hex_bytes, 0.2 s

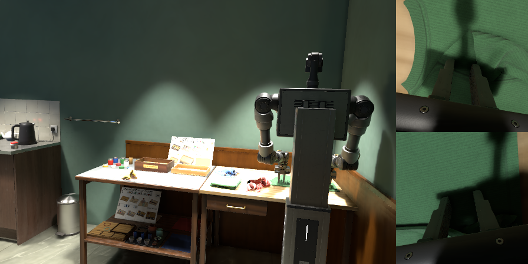R 983 604 1996, 4 99 17, 97 0 -26, 33. L 662 597 2052, 5 98 17, 97 0 -25, 23. Base. Camera 1423, 0 12 99, 100 -3 0

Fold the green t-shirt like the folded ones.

803800819800800800B367FD800813800800800D0E800800800
